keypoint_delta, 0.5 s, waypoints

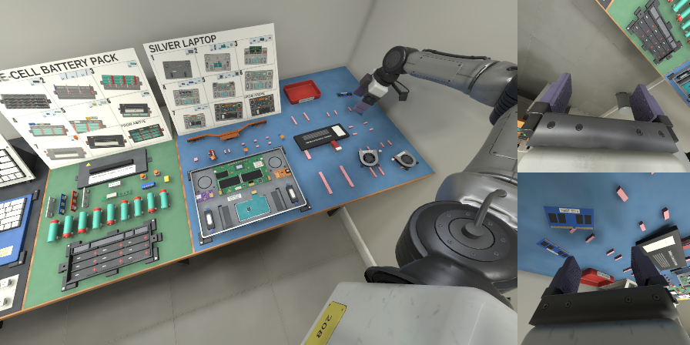R 383 536 596, -29 95 8, -24 0 -97, 80. L -531 278 -129, 0 100 0, 67 0 74, 94. Base. Head -48 62. Camera 612, 0 88 47, 100 0 0

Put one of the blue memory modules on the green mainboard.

R547525520522496513474497532 L500500500 B500500500 E500500
